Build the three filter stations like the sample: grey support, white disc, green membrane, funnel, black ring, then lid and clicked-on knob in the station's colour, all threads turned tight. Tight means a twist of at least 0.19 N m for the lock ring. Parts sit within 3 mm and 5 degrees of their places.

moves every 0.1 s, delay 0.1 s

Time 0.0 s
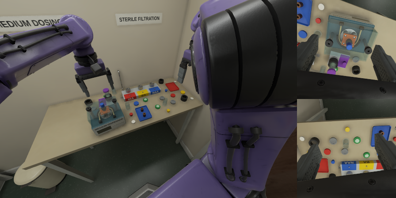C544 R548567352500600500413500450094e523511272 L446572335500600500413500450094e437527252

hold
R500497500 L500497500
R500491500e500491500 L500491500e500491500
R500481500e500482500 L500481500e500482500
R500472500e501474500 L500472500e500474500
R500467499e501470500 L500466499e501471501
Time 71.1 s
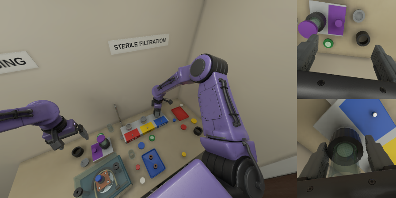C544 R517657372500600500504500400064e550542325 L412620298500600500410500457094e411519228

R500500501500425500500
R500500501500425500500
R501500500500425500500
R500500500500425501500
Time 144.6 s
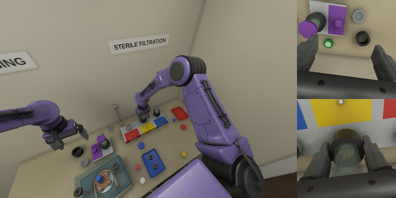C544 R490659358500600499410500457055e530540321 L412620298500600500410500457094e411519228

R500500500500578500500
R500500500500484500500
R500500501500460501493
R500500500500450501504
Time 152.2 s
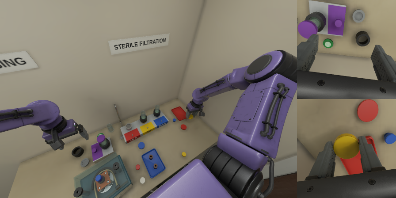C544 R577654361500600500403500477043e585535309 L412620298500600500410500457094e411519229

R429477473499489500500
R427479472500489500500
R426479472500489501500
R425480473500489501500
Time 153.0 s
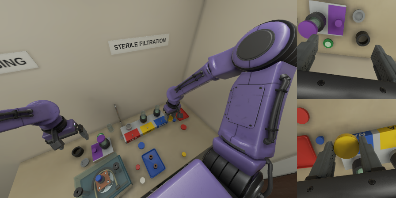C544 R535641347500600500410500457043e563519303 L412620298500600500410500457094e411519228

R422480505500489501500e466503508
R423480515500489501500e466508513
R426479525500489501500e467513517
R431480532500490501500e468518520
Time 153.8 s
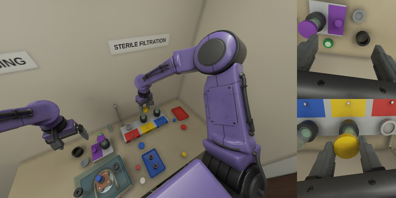C544 R494629356500600499421500439043e543524310 L412620298500600500410500457094e411518228

R496498503
hold
hold
hold
R499510500
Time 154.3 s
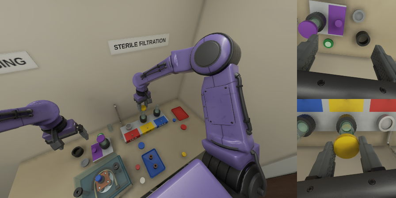C544 R491628359499600500422499437043e541525312 L412620298500600500410500457094e411519228

R499520500
R499528500
R500529500
R500524500
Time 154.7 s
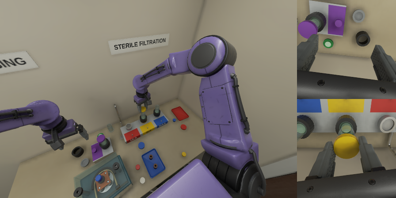C544 R490632359500600499422499438043e540527313 L412620298500600500410500457094e411519228

R500519499
R500513499
R500509499
hold
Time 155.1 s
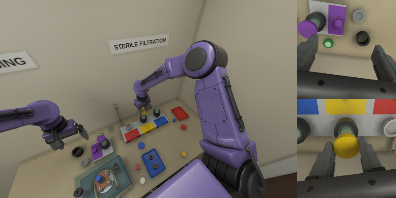C544 R490639358500600499422499438043e538530315 L412620298500600500410500457094e411519228

hold
hold
hold
R500501500500500500513
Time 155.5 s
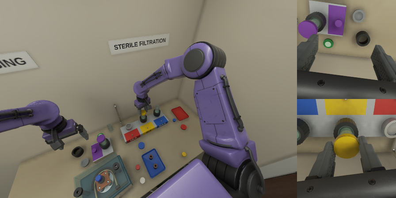C544 R490640359499600500422499438043e537530316 L412620298500600500410500457094e411519228

hold
hold
hold
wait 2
R507482500500501500500 L499500499500504500500
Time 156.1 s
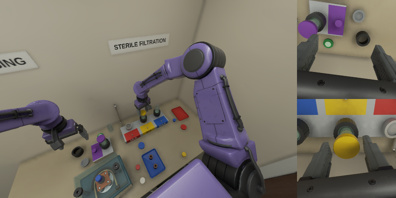C544 R490640359499600500422499438056e537530316 L412620298500600500410500457094e411519228

R516467502500502500500 L498502497500509500500
R535459504500505500500 L496513495500516500500
R553463505500508500500 L495526492500521500500
R567471506500510499500e550482483 L494537492500525500500
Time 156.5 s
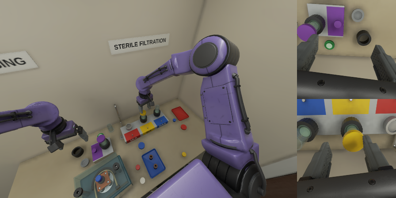C544 R494633359499600500421499439056e542526313 L412621298500600500407500464094e410519228

R574478508499511499500e552486483 L494543492500526500471
R577481509499511499500 L494546492500527500500
R577483508499511500500 L494546492500527500500
R570484507500510500500 L493546491501527500500
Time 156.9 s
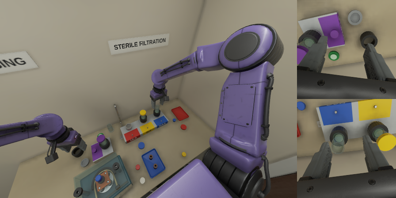C544 R518624362499600500414499449056e557521307 L410635295500600500400500493065e404525231

R559487505500509499500 L493546491501527500500e481526512
R540492503500506499500 L493546491501527500500e481527512
R522496502 L493546492500528500500e482528512
L493547492500528500500e484529513
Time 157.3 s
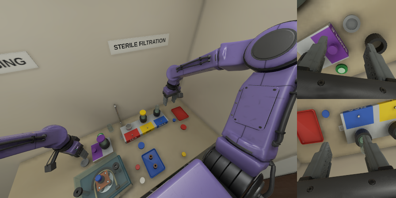C544 R535620363499600500410499457056e568520302 L407649293500600500403500522065e397532235

L493547492500527500500e485530513
L495543493501522500500e489528512
L496536495501516500500e492523511
L498523496e496515508
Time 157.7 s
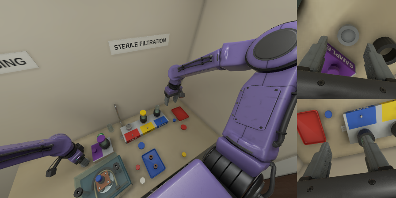C544 R537620363500600500409499458056e570519301 L406663290500600500412500548065e393542239

L499512498e498508504
Le499503501
hold
L500500500
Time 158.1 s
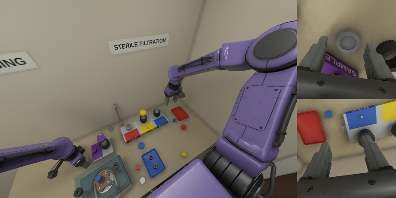C544 R537620363500600500409500458056e569519301 L405668289500600500415500553065e392545241

hold
L500501500
L499508501
L498515502
L498518501
L499516500
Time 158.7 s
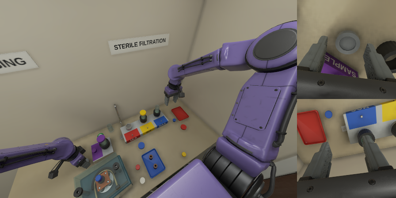C544 R537620363500600500409500458056e569519301 L405669290500600501415500552065e392547242

L499510500
hold
hold
L500500500500501501475
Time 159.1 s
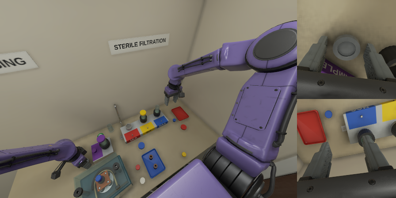C544 R537620363500600500409500458056e569519301 L405673290500600500415500552065e392549244

hold
hold
L500500500500500500500
hold
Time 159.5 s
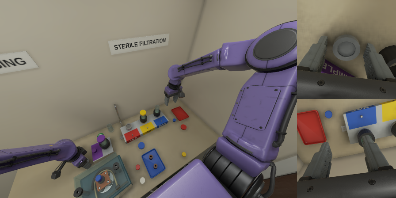C544 R537620363500600500409500458056e569519301 L405674290500600500415500553065e392549244

hold
hold
hold
L500489504
L500476509
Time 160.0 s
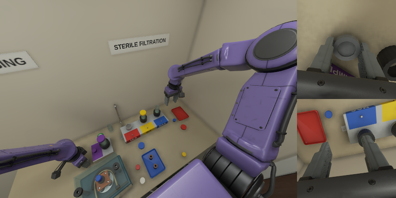C544 R537620363500600500409500458056e569519301 L405673290500600500415500553044e392549244

L500458520500501500500
L501447531e500483487
L503441543500502500500
L507442550500502500500
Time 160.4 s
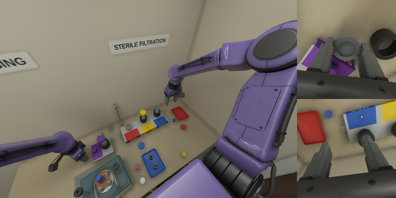C544 R537620363500600500409500458056e569519301 L405662296500600500416499554044e393545241

L515446554500503500500
L523449555
L533451552500503500500
L541454548500503500500
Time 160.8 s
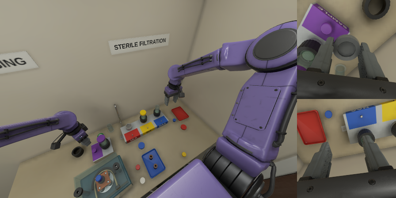C544 R537620363500600500409500458056e569519301 L409645312500600500417500556044e397542243

L552464543500503500500e532499526
L560477538500503499500
L566496534500503499500
L569511530500503499500
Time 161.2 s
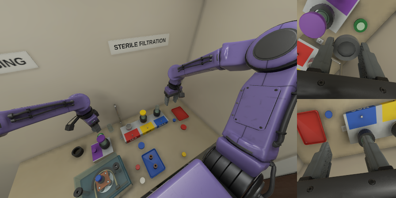C544 R537620363500600500409500458056e569519301 L422634325499600500419500558044e406541252

L570522527501503500500
L571526526501503500500
L569528528501503500500
L566527530501503500500
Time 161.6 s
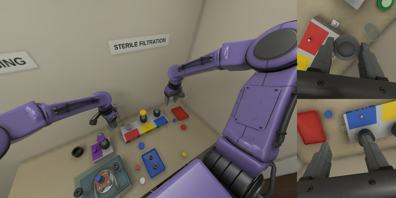C544 R537620363500600500409500458056e569519301 L446639335500600500421500561044e420546262

L555524528501503500500e541541524
L541518524e530538517
L524511515
hold
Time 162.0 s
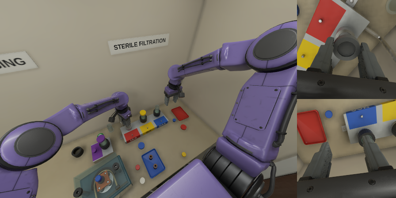C544 R536620363500600500409500458056e569519301 L462646343499600500423500563044e433558270

hold
hold
hold
hold
hold
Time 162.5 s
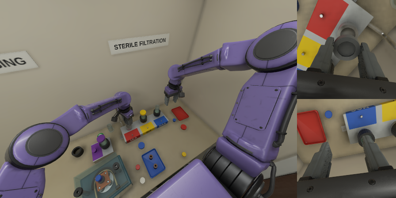C544 R537620363500600500409500458056e569519301 L464647344500600501423499563044e436562271

hold
L499500500
hold
L499500500
L499500500
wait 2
L499511501e497510501
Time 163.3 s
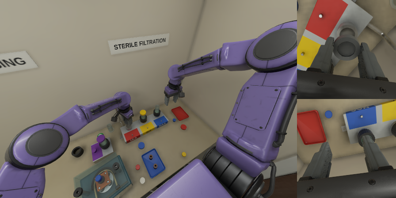C544 R537620363500600500409500458056e569519301 L464647344500600500423499563044e435562271

L498521501e497519504
L498529501e497524504
L499530501
L500525500
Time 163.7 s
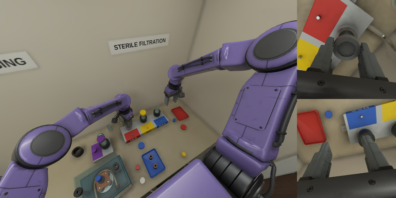C544 R537620363500600500409500458056e569519301 L463652345500600500423500563044e435566272

L501519500
L500512500
L500508500
hold
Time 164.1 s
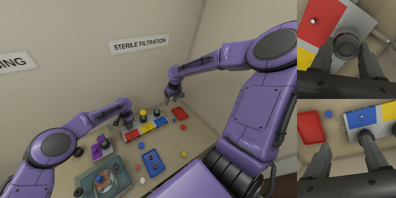C544 R537620363500600500409500458056e569519301 L464659345500600500423500563044e435571273

hold
hold
L500501500500500500513
hold
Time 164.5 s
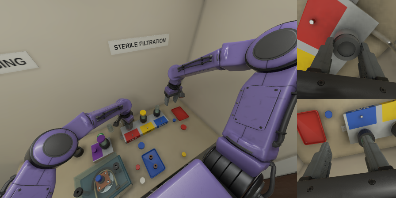C544 R537620363500600500409500458056e569519301 L464660345500600500423499563044e435572273

hold
hold
L500499499
hold
hold
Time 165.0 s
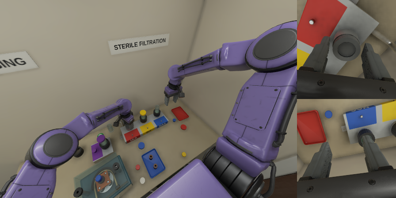C544 R537620363500600500409500458056e569519301 L464660345500600500423500563057e436572273

hold
hold
L499489499
L499478496500498500500
L497467483500493500500
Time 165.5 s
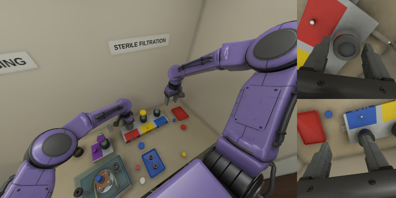C544 R537620363500600500409500458056e569519301 L464660344500600500423500563057e435571273

L496463467500487500500
L494468453500481500500
L493475445500478500500e476442475
L493484450499479499500e481454477
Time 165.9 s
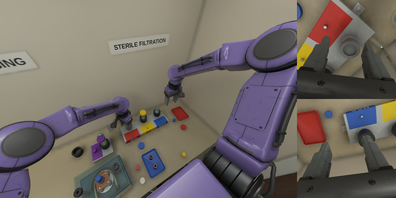C544 R537620363500600499409499458056e569519301 L462649335499600501415499552057e430557269

L494490460499484499500e487467482
L496494476499490499500e493481489
hold
L500499495
